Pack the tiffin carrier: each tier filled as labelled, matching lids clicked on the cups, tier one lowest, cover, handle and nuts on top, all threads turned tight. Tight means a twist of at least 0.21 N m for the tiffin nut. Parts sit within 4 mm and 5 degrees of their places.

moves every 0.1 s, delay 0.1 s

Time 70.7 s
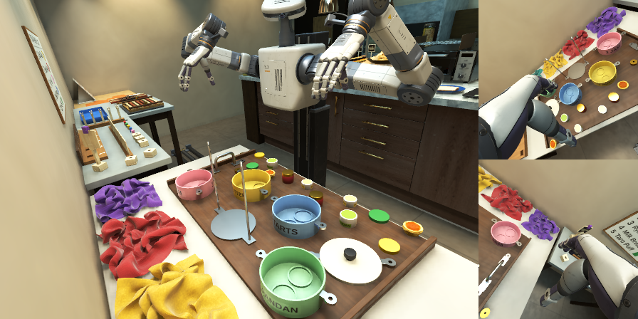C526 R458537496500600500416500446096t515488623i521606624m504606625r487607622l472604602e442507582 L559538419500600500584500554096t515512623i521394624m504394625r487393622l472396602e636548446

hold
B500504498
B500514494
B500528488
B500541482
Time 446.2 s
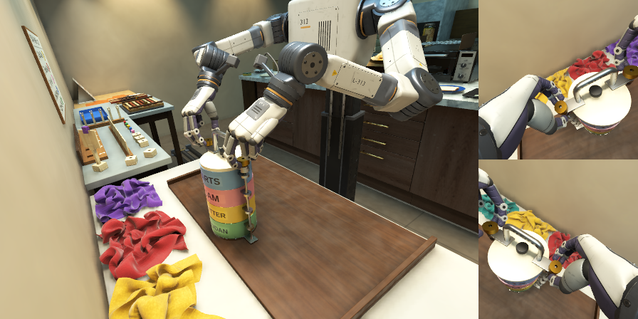C526 R473559404520596482430501428027t515526624i524568625m506568625r491540558l478540554e467514513 L498559369484596521579500561028t514475624i524431625m506433625r490459557l478459552e599542397

R498499498498459500500r499500501l501500501 L500500503501451500500
R499500497499463499500r500500502l501499502 L499500503501455500500
R500500498499468500500l501499502 L499500503500461499500i500499500m500499500r500500502l500501501
R499500499499480500500r500500502l500500502 L499500501500477499500t501500500i500500501r500499504l501501503
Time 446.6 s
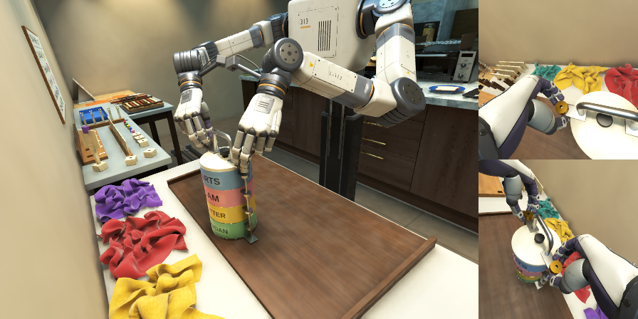C526 R473559404527596495480500402027t515526624i524568625m506569625r490539560l479540555e467514513 L498559370473596506523500597028t514475624i524431625m506433625r490459557l478459552e592547403

Rr500500502l500500502 L500500501500490499500i499500500r500500505l500500503
R501500500500498500500 L501500500l500500503
Rr500500502 Ll500500503
R500500500m500499500r499501504l500499502 Lt500499500i500501500m500501500r500501505l501502505
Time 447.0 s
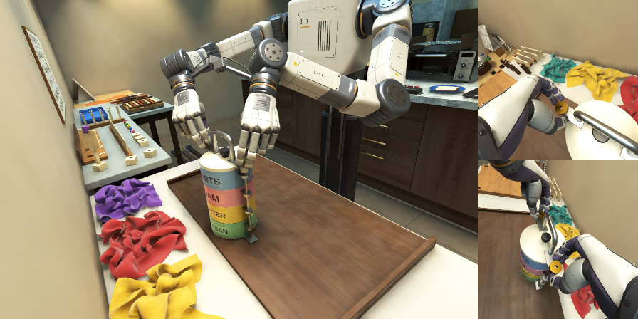C526 R473559404528596499498500400027t515526624i524568625m506569625r491539562l479540557e469515510 L498559370472596500502501600029t515475624i524431625m506432625r490459561l478459555e587547406

R499500500500501500500t500504500i500496500m500495500 L499501500500501500500t500491500i500509500m500505500
R500501500501502500500l500500502 L499501500500503500500t500496500i500510500
R501501501501511501500i500496500m500495500 L500501499500514500500t500496500i500505500m500505500
R501501502501525501500t500499500i500499500m500498499 L500501498501530500500m500501499
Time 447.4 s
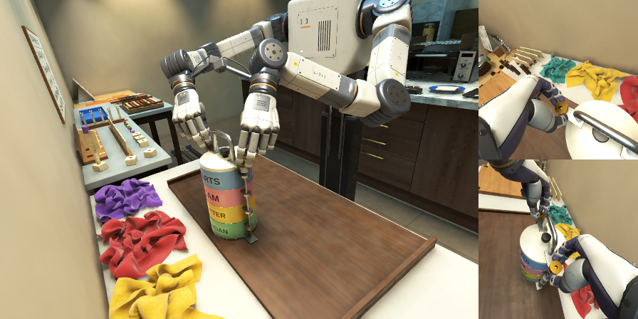C526 R473559404528596499497500400023t515528624i524566625m506566626r490540566l478539559e469515510 L497559370472596500504501600022t515472625i524435626m506435625r491460566l479461560e587547405

R501501503500536500500t501505499i500498499m500496498r500500499l501500499 L500501498501543500500t501490497i499505498m500503498r499499498l500499498
R501500503500540500500t501512497i499495498m499493497r500500497l501500497e497508511 L499499498500548500500t502484495i499508497m500504497r500500497l501500497
R502500502500543500500t502515496i499492498m499492497 L498499498500551500500t502484495i498509497m500505498
R502500502500545500500r500500497l501500497 L498499498500553501500i498511497m500506498r500500497l501500497
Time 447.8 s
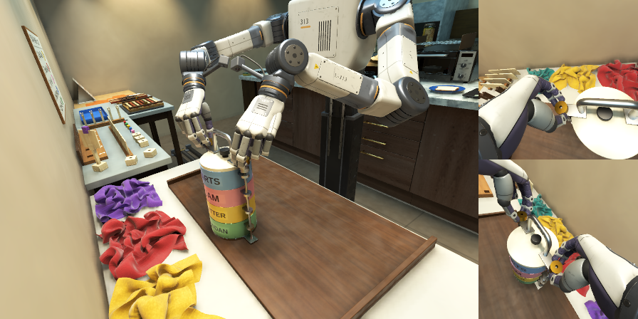C526 R473559404525596489457501410021t514529624i524565625m506566625r490540565l479539559e466514515 L498559369477596514551499586020t515470624i524435626m506436624r490460565l479461558e596545401

R502499501500547501500i499491498m500492497r500500497l501500497 L498499498501555501500t502488497i498509497m500505499r500500497
R502499501500547501500 L497499498500556501500t502490498i499509498m500504500l500500497
R502499501500546501500r500500497l500500498e517501468 L496499499500555501500t501488497i499510497m500504499r500500497l500500498
R502499500500542500500i498492498r500501497l500500498 L497499500500550501500t501486496m500505498l500500498
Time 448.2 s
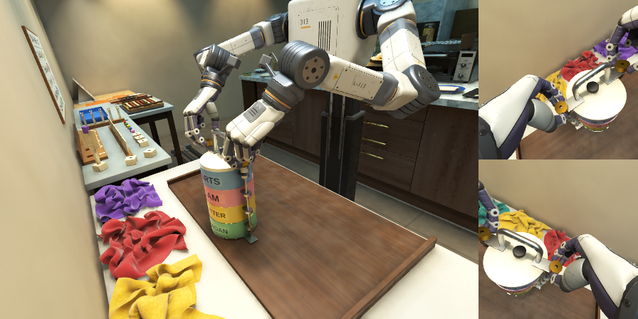C526 R474559404514596477413500450020t515530624i524565625m506564625r490540561l479539555e469517510 L497559369492596526595499531019t515470624i524435626m506437625r490460561l479461555e595537396

R502499500500535500500e518497470 L498499501500540500500t501484495r500499497l500499498
R501499500500521500500t502512497i498494498m500494498r500501497l500501498 L499499501500524500500l500499498
Rt502514496i499493498 Lt501485496m500504499l500499498
Rr500501498 Lt501489497i499508498m500502499r499499498
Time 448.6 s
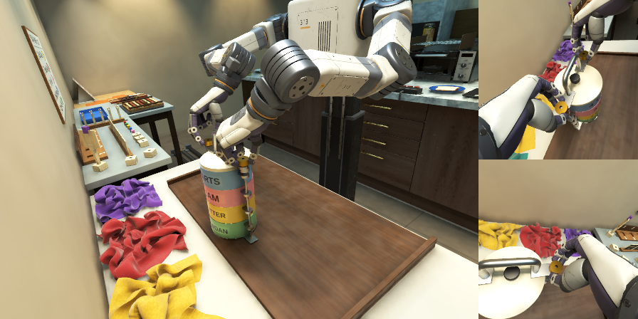C526 R474559404502596472400500495020t514530624i524564625m506564625r490541558l479540553e476517499 L497559368507596527597500478019t515470624i524436626m506438625r491460558l479460553e580525396

Rt502513496l500501499 Ll500499499
Rt502508498i499496499m500496499 Lt501491498i499507498
R500499500500499500500t501504499i499498499m500498499 L501499501500499500500t501496499i499503499m500501500r500500501
R500499500500497500500t500499500i500501500m500501500r500499500l500499501 L502498501500496501500t500501500i500499500m500500501l500501501
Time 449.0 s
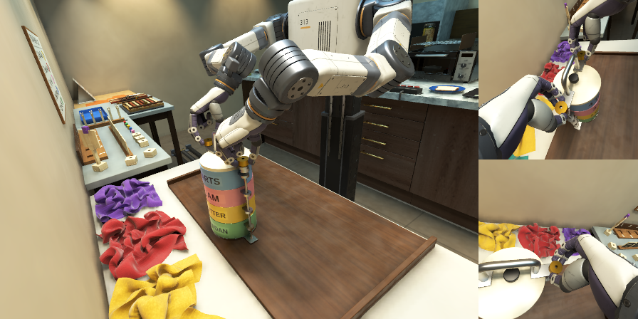C526 R474559404501596473400500496020t514529624i524564625m506564625r490542557l478541551e476517499 L497559369507596527597500476020t514471624i524435626m506437625r490459556l478459551e580524396

R500499500500486500500t500498500i500503500m500503500 L503499501500484500500t500502500i500497500m500498500
R499499500500472500500t500498500m500503500 L504499501500468500500t500504500i500496500m500497500
R498500500500461500500i500502500 L504500501500454500500
R498500500500456500500e481495532 L504500502500448500500t500502500
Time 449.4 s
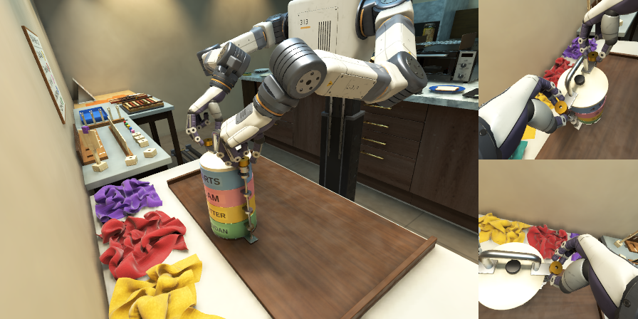C526 R474559404508596474404500472026t514527624i524567625m506567625r490541557l478540552e473517503 L497559369499596527600500504026t514473624i524432626m506433625r490459558l478460552e587531395

R498500500500454500500r500500501 L502500503500445500500m500500499
R498500500500454499500r500500502l501500501 L501500503500445501500
R498501499500455499500m500501500l501499504e493494513 L501499503500446501500i500501500
R498500498499457499500t501499500r500500504l501499503 L500499503500448501500
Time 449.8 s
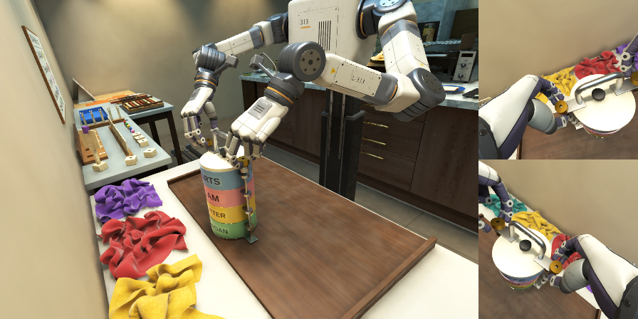C526 R474559404521596484438501422026t514526624i524568625m506567625r490541558l478540553e467515513 L498559369481596519572500570028t514475624i524430626m506433625r490459558l478460552e600541396

R497499498499459500500 L500499503500450500500t501500500r500500502l501500502
R498499498499462500500r500500504l500500502 L500500502501455500500
R499499498499467500500l500500503 L499500502501462500500
R501500499499479499500 L499501501500476499500m500500501r500500503l500501502
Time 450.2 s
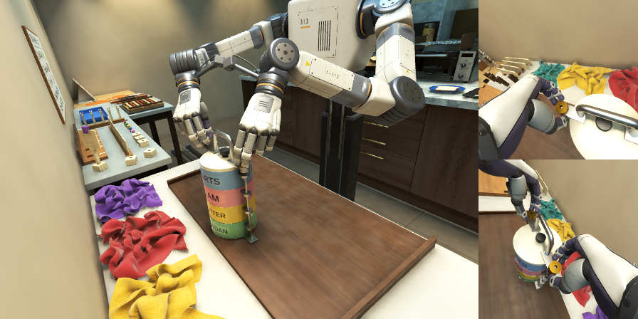C526 R473559404527596496486500401028t515525624i524568625m506568625r490540562l479539556e467515512 L498559370472596504517501599028t515475624i524431626m506432625r490459559l479460554e593546402

R501501500500491500500r500500502 Lm500499501r500500503l501502503
Rr500500502l500500502 Lr500500504
Ll501501502
Ri500499500m500499500r500500502 Lt500499500i500503500m500502500r500501504l500499503
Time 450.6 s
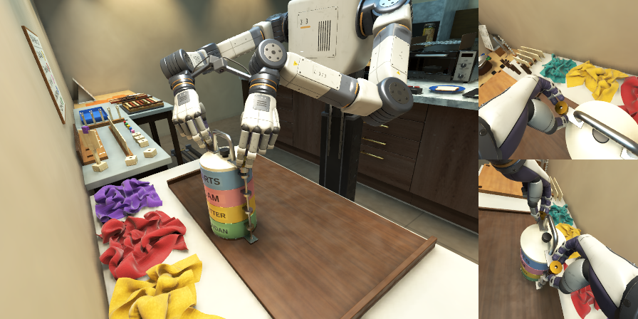C526 R473559404528596500499500400028t515525624i524568625m506568625r490540565l478539559e469516509 L498559370472596500502501600028t515475624i524431626m506432625r490459563l479462557e588546404

R500500500500501500500t500504500i500495500m500495500 L500500500501501500500t500495500i500507500m500505500
R499500500500502500500 L499500499501502500500
R500500501500512500500t500504500i500495500m500495500 L499500499500513500500i500502499m501505500
R500501502500525500500t500501500i499499500m500499500e490492516 L500500498500530500500t500499500i499504499m500501500
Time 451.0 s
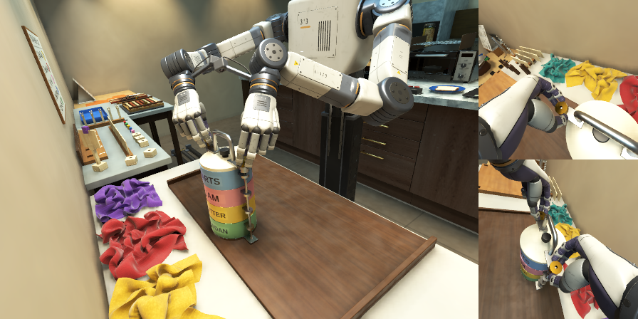C526 R473559403528596499496500400023t515527624i524565626m506565625r490540566l478539560e469516509 L497559370472596501504500600022t514472625i524435626m506435626r490460566l479461559e588546404

R501501503500536500500t501507499i499497499m500497499r500500498l501500499e490493517 L500500498500543500500t501493498i499506498m500503498r500499499l500500499
R502500503500539500500t501513497i498494498m500494497r500500497l501500497 L499500498500547500500t502487496i499509498m500505497r500500497l500500497
R502500502500542500500t502515495i499492497m500492496 L498500498500550500500t502484495i498511497m500507497
R501500502500544500500t501513496m500491496r500500497 L498500499501552500500m500506498r500500497
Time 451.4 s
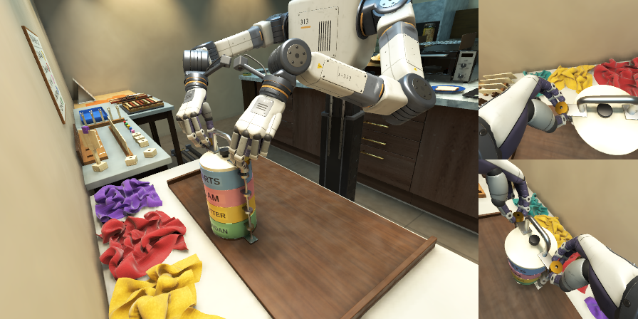C526 R474559404524596487452500412020t515530624i524564626m506566626r491540564l479539558e466514515 L497559369478596515556500583019t515471624i524436626m506437625r490460565l479461558e597544399

R501499502500547500500t501514496i499490497m500489496r499500497l501500497 L498499499501555501500i498511497r500500497l501499498
R501499501500549500500 L497500499500556501500r500500497l501499498
R502499501500547500500i498491498m499490497r500500497 L497500499500555501500r500500497l501499498
R502499501500543500500i498492498r500501497l500500498 L497500500500551500500r500500497l500500498
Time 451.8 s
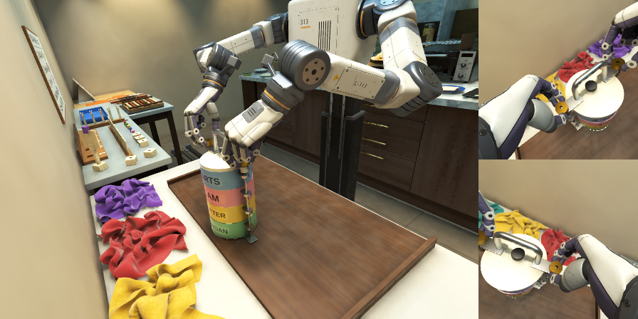C526 R474559404512596476410500456019t515529624i524563625m507565625r490540561l479539555e469514510 L497559369494596527597499525019t515470624i524436626m506438625r490460561l479460555e596537395

R502499501500536501500e519500470 L497499501500543501500
R501499501500522501500 L499499501500526501500r500499497l500500498
Rt501510498i499495499m500494498r500501498l500501498
Rt501510497r500501498 Lt501487497i498509498m500503499l500499498
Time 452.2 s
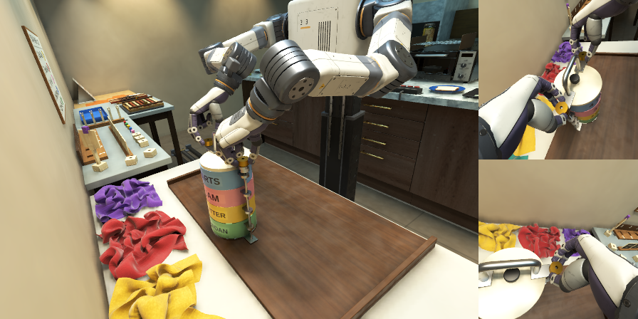C526 R474559404500596473400499496019t515529624i524563625m506564625r490541559l479539553e476515499 L497559368506596528597501477019t515471624i524436626m506438625r491460558l479460553e581525395

Rt501511497 Lt501490497m500502499r499499499
Rt501511497 Lt502489497m500503499
R501499501500499499500t500505499i500498499m500497499 L501500501499499500500t501495499i500504499m500502500
R501499501500497499500t500499500i500501500m500501500 L502499502499497500500t501500500i501500500m500501500r501501500l500501501
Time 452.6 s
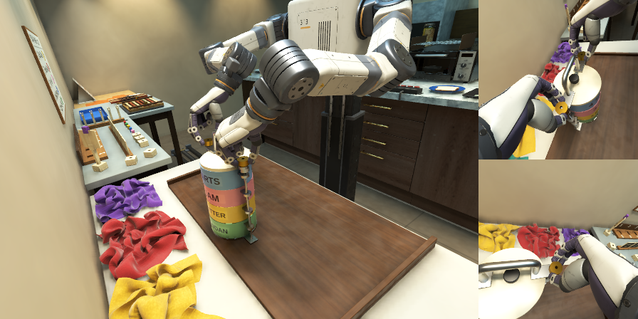C526 R474559404500596473400499496020t515529624i524563626m506564626r490542557l479540552e476515498 L497559368506596527597500476019t514471624i524436626m506437625r490459557l478459551e580524396

R500499501500488499500t500497500i500502500m500502500r500500501 L503500502499485499500t500502500i500498500m500498500
R500499500500474500500t500496500i500504500m500504500 L504500502500469499500t500504500i500496500m500496500
R499500501500462500500e480497532 L505500501500455500500
R499500501499456500500i500503500l500500501 L504499502500449501500
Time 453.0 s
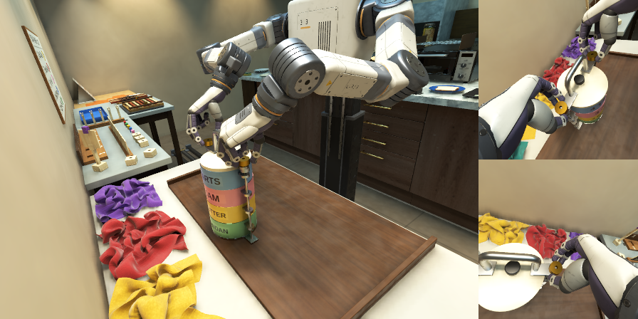C526 R474559404507596474404500473026t515525624i524566626m506567626r490542558l479540552e473515502 L497559369500596527600499504025t514474624i524433626m506434625r491460557l478460552e587530395

R497499500499454499500t499500500r500499504l500500503 L502499503500446501500t501500500m500500499
R497500499500453499500t500501500 L501500503500445501500t500499500
R497500498500454499500r500499504l500500503e492491515 L500500503501446501500
R498500498499457500500 L501500502501449500500
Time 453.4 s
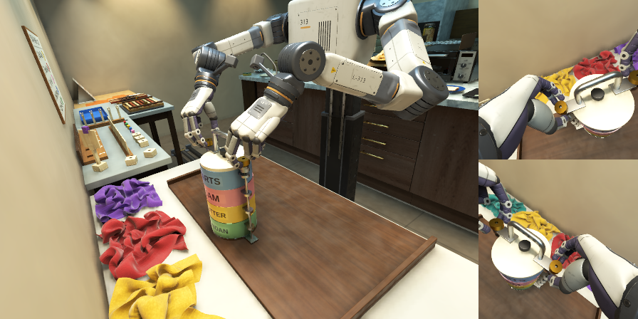C526 R474559404522596484437501423029t515525624i524568626m506569626r490541561l478540554e467514513 L498559369481596519573500568028t515474624i524431626m506433625r491460557l478460552e600540395

R497499498498459500500r500500502l500500502 L500500502500450500500
R499499498499462499500r500500502 L500499502500454500500
R499499498499467499500m500499499l500500502 L499500503500460500500i500499499r500500502l501500501
R500500499499479500500r500500502 L499500502500475499500i499500499m500499500r499499504l501501504
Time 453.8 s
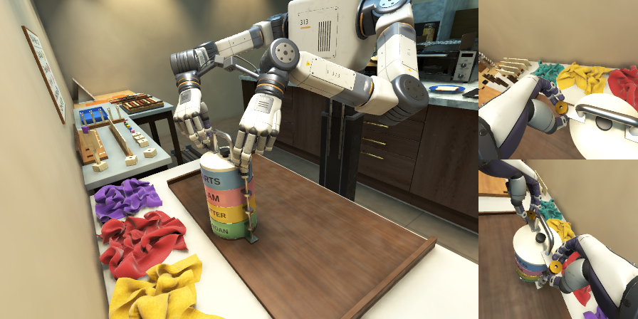C526 R473559404528596496485501401028t515525624i524568626m506569626r490541564l478540557e467514513 L498559370472596504517501598027t514474624i524431626m506433625r491460557l478460552e594545400

Rr500500502l500500502 L500500500500489499500t501501500r499500505l500501503
R501500500500498501500 Lm500499501
Rl501499502 Li500501500l500500502
Lr500500502
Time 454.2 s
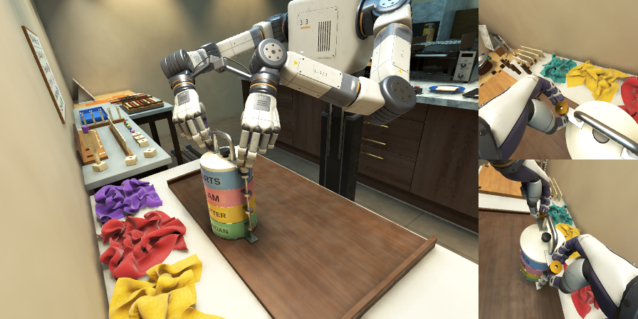C526 R473559404528596499498500400028t515525624i524568626m506568625r490540566l478540559e469515510 L498559370472596500502501600028t515475624i524431625m506432625r490460562l478461556e588545403

Rt500505500i500493499m500496500 L499501501500501500500t500496500i500505500m500505500r500500504l501500504
R499500500500502500500 L499501500501503500500i500505500
R500500500501510500500i500494500m500499500 L500501499501512499500t500496500i500506500m500506500
R500500501501524500500t500500499i499499500 L500500498501528499500t500501500i500501500m500501500
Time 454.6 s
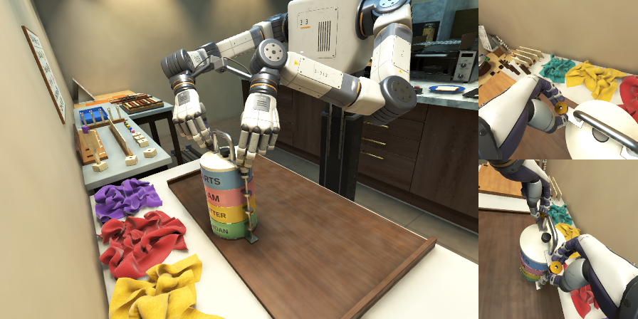C526 R473559404528596499496500400022t515528625i524564625m506566625r490540566l479539560e469515510 L497559370472596501505500600023t515473624i524435626m506435626r490460566l479461559e589545403

R501501503500535500500t501506498i499497499m500497499r500500499l500500499 L500500498500541500500t500494499i499503499m500503499r500500499l500500499
R501501503500540500500t502512497i498495498m500493498r500500497l500500497e496506514 L499500498500548501500t501488497i499506498m500504498r500500497l500500497
R501500502500543500500t502515496i498492497m500492497l501500497e503516503 L498500499500551501500t501484496i499509497m500507497
R501500502500545500500i498490497r500500497 L498500499500553501500t501486496r500500497
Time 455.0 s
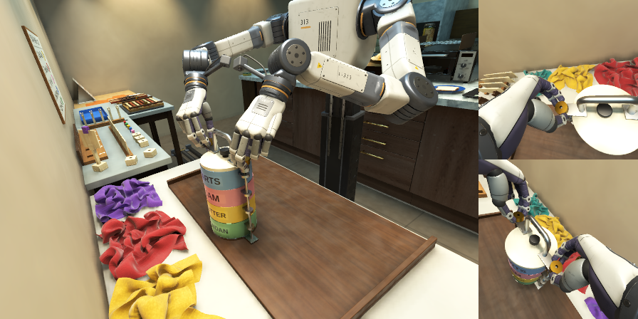C526 R474559404524596488453501412021t515530624i524565626m507566625r491540564l479539558e466514515 L498559369478596515556499583020t515471624i524434626m506436625r490460564l479461558e597543399

R502500501500547500500r499500497l501501497 L497499498501556501500t501486496i499510497m500508497r500500497l501499498
R502500501500548500500 L497499499501557501500l501499498
R502500501500547500500m499494498r500500497e516500470 L496499499500555501500r500500497l501499498
R501500501500543501500r500501497l500500498e517494468 L496499500500551501500r500500497l500500498
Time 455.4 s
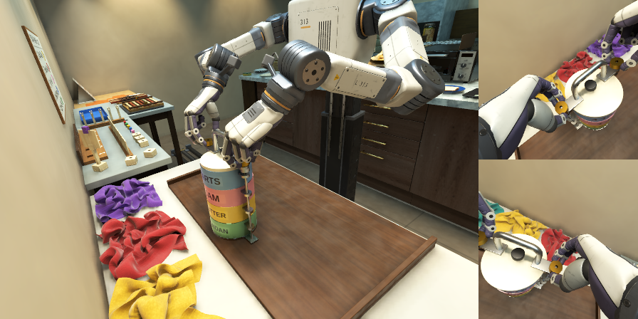C526 R474559404513596476410501456020t515530624i524565625m507565625r490540561l479540555e470518510 L497559369494596527597499524019t515470624i524435625m506437625r490460561l479460555e597536394

R501499501500535501500 L497499501500542501500
R501499501500521500500t502510497i499492498m500496499r500501497l500500498 L499499502500525501500r500499497l500500498
Rt502509498i499493498m500497499l500501498
Rr500501498 L500499501499502500500
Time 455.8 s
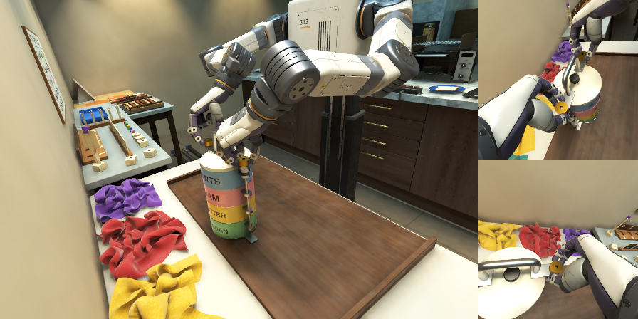C526 R474559404502596472400500495020t515529624i524564625m506564624r490541558l479540553e476517499 L497559369506596527597500477019t515471624i524435625m506438625r490459558l479460553e581524395

Ri499494498m500498499 Lr500499499l500499498
Rr499501499l500501499
Rt501509498 Lt502487496i498509498m499506498l500499499
R500499500500499500500t501504499i500497499m500499500 L501499501500499500500t501494498i499504499m500503499l500500501
R500499499500497500500t500499500i500501500m500501500r501500500l500499501 L503499502500496500500t500501500i500499500m500499500r500501500
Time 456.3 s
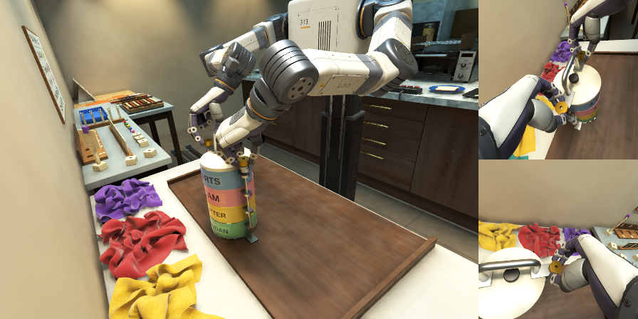C526 R474559404502596473400500495020t515529624i524565625m506565624r490542556l478542551e476517499 L497559369507596527597500476019t515471624i524435625m506438625r490458557l478459551e581524395

R499499500500487501500t500497500i500502500m500502500 L504499502500484500500t500502500i501497500m501497500
R499500500500473500500i500503500m500503500e484496523 L504500501500468500500t500503500i500496500m500496500
R499500501500461500500i500502500 L504500501500454500500i500497500
R498499500500456500500m500501500 L503500502500448500500e537535505
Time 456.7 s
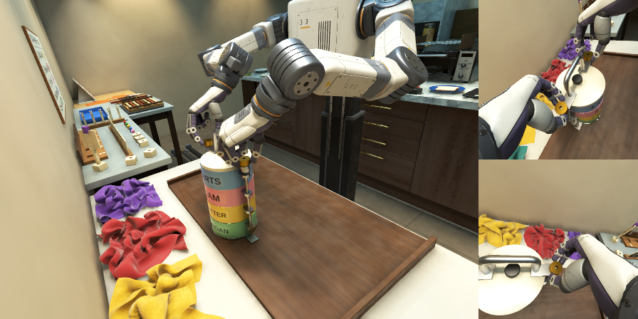C526 R474559404506596474402500478025t515527624i524567625m506567625r491542556l478541552e473517503 L498559369501596527600499497025t515473624i525433626m507434625r490459557l478459552e589530394

R498500500500454500500i500501500r500499501 L503500503500445500500
R497501499500453499500m500499500 L502500503500444500500e511527513
R497501499500454499500t500499500m500500501r499499504l501499504e493496513 L501500502500446501500
R498499498499457499500l501499503e497494503 L500500503500449501500
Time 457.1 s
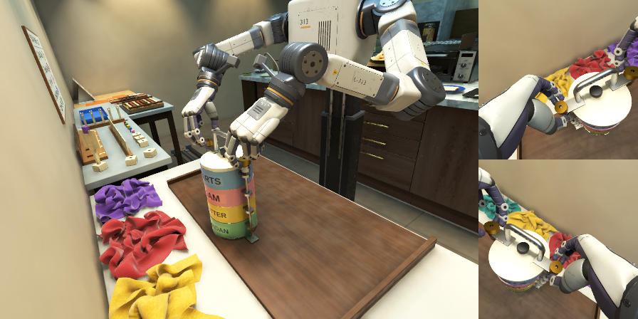C526 R474559404520596483432501427027t515526624i524568625m506568625r491541557l478541552e467515513 L498559370484596521577499563028t515475624i524431626m506433625r490459557l478459552e600542397

R498499498499459499500 L500500502500451500500
R499499498499463500500r500500502l500500502 L500500502500455499500m500499500r500500502l501501502
R499500498499468500500r500500502l500500503 L499500502500462499500
R500500499499480500500 L499500502500476499500r500500503l501501502
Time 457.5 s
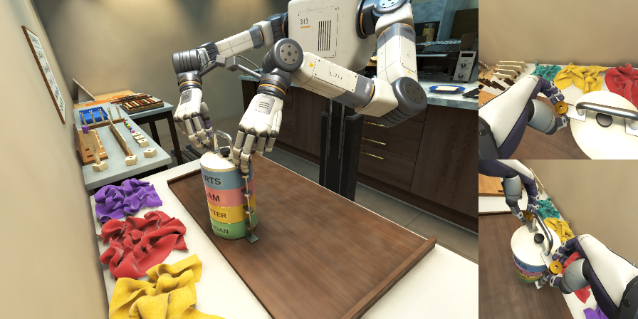C526 R473559404527596495480501402028t515526624i524568625m506568626r490541560l479540555e467515512 L498559370473596506523500597028t515475624i524431626m506433625r491459557l478459552e593546403

Rr500500502 Lr500501504l500502503
R501500500500498500500r500500502l500500502 Li500501500r500501504
R501500500r500500502 Lr499500504l500501503
Rr500500502 L500500500r499499504
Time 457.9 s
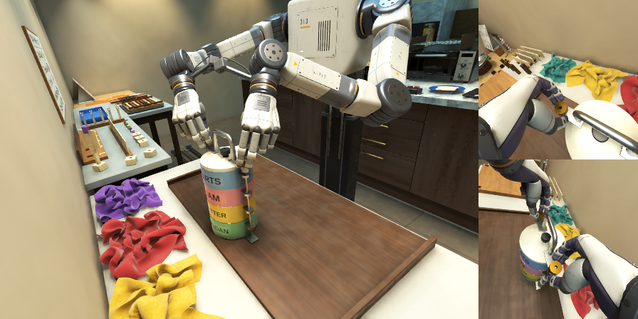C526 R473559404528596499498500400028t515526624i524568625m506568626r490541563l478539558e469516509 L498559370473596500502500600028t515475624i524431626m506432625r491460562l478461556e588547405

Rr500500502l501500501 Lr500500502l501500502
Lr500500502
Rr500499501 Ll500500501
R499500501 L500500500r500500501l500499501
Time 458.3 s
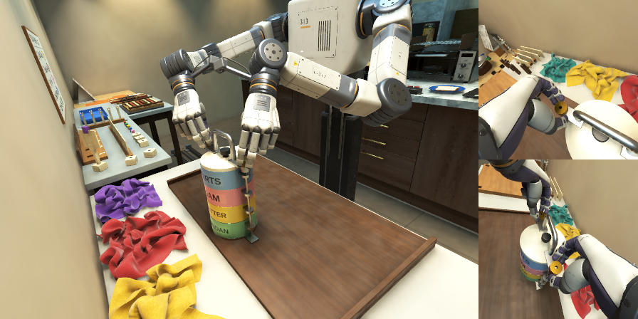C526 R473559404528596500498500400028t515526624i524568625m506568626r490541565l479539560e469516509 L498559370473596500502500600028t515475624i524432626m506432625r490460565l479462558e587546405

hold
L499500500
hold
hold
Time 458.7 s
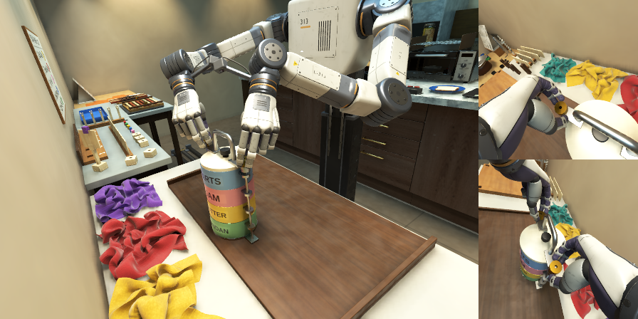C526 R473559404528596500498500400028t515526624i524568625m506568626r490540566l479539560e469516509 L498559370473596500502500600028t515475624i524432626m506432625r490460566l479461559e587546405

Ri499499500m500498500 Li499502500m500501500
R500500500500501500500t500504500i499495500m500494500 L501500500500501501500t500491500i499506500m500505500
R500501500500505500500 L501500500500505501500
R500501500500517501500i500495500m500494500 L501501498501519500500t500496500i500504500m500505500
R501501502500529501500t500501500i500499500m500498499 L500501498501535500500i500504499m500502499
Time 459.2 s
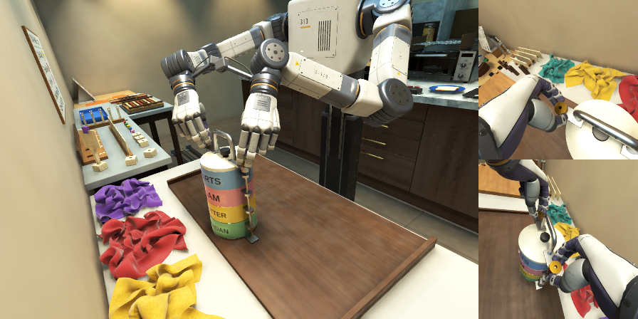C526 R473559404528596498494500400022t515528624i523565626m506564626r490540566l479539560e469516510 L498559370472596502507500600021t515471625i524435626m506435626r490460566l479461559e588547405

R502501503500537500500t501507498i500497499m500496498r500500499l500500498 L500501497500545500500t501492497i499507498m500504498r500500498l500500498
R502501502500540499500t502514496i499494498m500493496r500500497 L499500498500548501500t501485495i499509497m500505497r500500497
R502500502500543499500t503515496i499492497m500491496l501500497 L498500498500550500500t501485495l501500497
R502500501500545500500m500491496r500500497 L498499498500553500500t501484496i498511497m500506498r500500497
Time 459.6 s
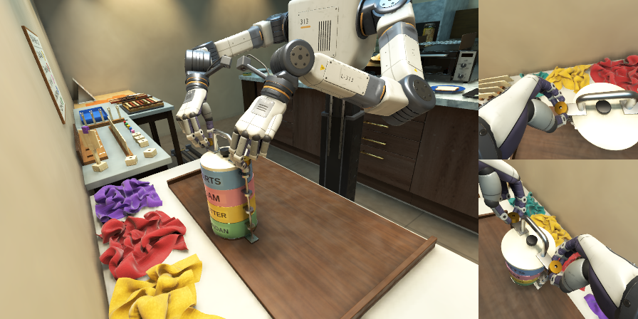C526 R473559404523596486447500415020t514529624i524565625m506564625r490540564l479539558e466514515 L498559370479596517561499579020t515470624i524435626m506436624r490460564l478461558e597545400

R503499501500546500500t502514496i499492498r500500497l501501497 L498499498500555501500t501485496r500500497l501499498
R503499500500547500500m499491497 L497499498500556501500l501499498
R503499500500546500500m499492497r500500497l500500498 L497499499500553501500r500500497l500500498
R502499500500542500500r500500497l500500498e520500466 L497500500500548501500l500500498
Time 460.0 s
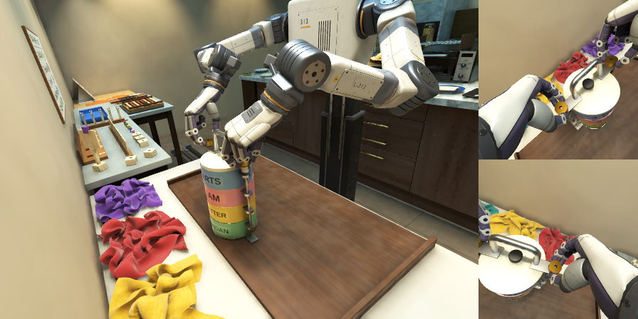C526 R473559404511596475408500461020t515529624i524564625m506563625r490540561l479540555e469515509 L497559369496596527598499518019t515471624i524436626m506437625r490460561l479460555e595537395

R502499500500530500500 L498499500500535501500
Rt503515496r500501498l500501498 L499499500500519500500r500499497l500499498
R500499500501505500500 L500499500500506500500
hold
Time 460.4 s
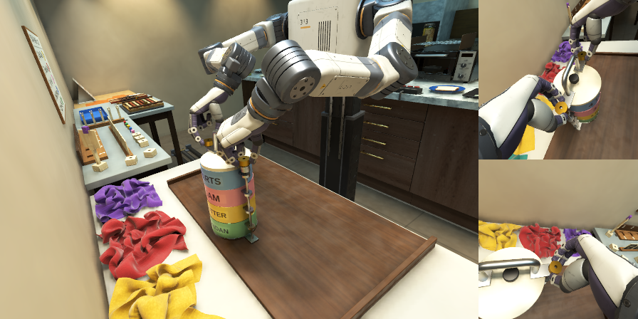C526 R474559404502596472400500494020t514529624i524564625m506563625r490540558l479541553e475515500 L497559369506596527598500478019t516471624i524436626m506437625r490460558l479460553e581526396

Rr499501499l500501498
Lr499499499l500499499
hold
Rm500493498r500501499
L501498500m500505499r500498499
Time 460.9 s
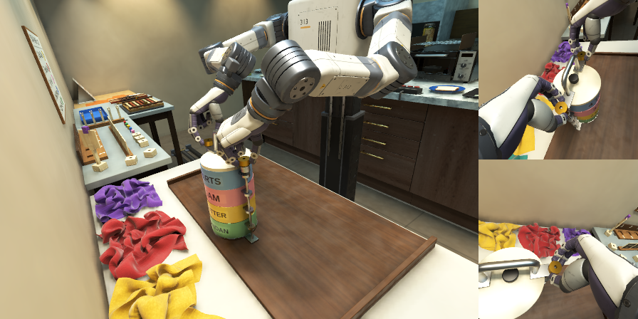C526 R474559404501596473400500495020t515528624i524564625m506563625r490542556l478542551e476515499 L497559369506596527598500478019t516471624i524435626m506437625r490458556l478458551e581525396

hold
hold
Rr500501500 Lt500485496i499510497
R501499499500498500500t501507498i499497499m500497499 L502499500500498500500t500493498i500505499m500502499
R501499498499495500500t500499500i500501500m500501500r500499500 L503499501500494500500t500501500i500499500m500499500
